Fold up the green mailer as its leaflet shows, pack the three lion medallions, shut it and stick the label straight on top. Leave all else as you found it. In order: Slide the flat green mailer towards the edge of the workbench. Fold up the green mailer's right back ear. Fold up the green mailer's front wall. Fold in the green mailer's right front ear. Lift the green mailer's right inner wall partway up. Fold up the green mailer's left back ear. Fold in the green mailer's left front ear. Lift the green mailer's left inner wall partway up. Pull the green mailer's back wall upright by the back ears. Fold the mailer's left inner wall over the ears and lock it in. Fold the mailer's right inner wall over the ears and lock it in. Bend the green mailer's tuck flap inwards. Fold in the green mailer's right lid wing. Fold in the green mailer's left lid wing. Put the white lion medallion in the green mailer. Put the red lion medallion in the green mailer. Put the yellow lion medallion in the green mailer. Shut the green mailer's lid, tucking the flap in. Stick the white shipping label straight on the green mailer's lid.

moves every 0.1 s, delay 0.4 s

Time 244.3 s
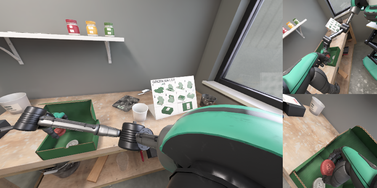C530 R395603328497599510448490585047t515514624i521576626m504577625r488570621l472571609e492583308 L365549248515599505441513420076t515499625i521408626m504408625r487407622l472406608e390543173 E452528

hold
R500510500e502501502
R502527500
R503539500
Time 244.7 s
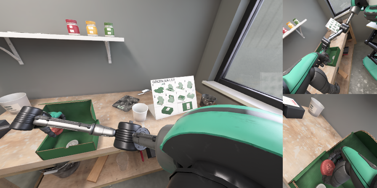C530 R392604329496599511449489585047t515514624i521576626m504577625r488570621l472571609e490582308 L365549248515599505441513420076t515499625i521408626m504408625r487407622l472406608e390543173 E452528

R502541500
R501535500
R500526499
R500515499
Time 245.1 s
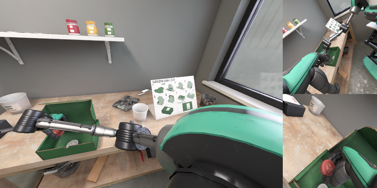C530 R393609330497599511449489585047t515514624i521576626m504577625r488570621l472571609e491583308 L365549248515599505441513420076t515499625i521408626m504408625r487407622l472406608e390543173 E452528

R500506500
hold
hold
hold
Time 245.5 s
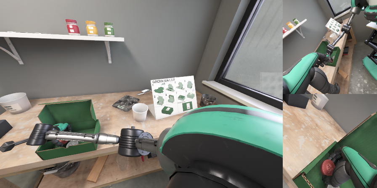C530 R393623330497599511449489585047t515514624i521576626m504577625r488570621l472571609e493587305 L365549248515599505441513420076t515499625i521408626m504408625r487407622l472406608e390543173 E452528

Rt501511499i500494499m500495499
Rt501500500i500499500m500499500
Rt500499500i500501500m500501500r500501500l500501500
Rt500498500i500502500m500502500r500502500l500502500
Rt500498500i500502500m500502500r500503500l500503500
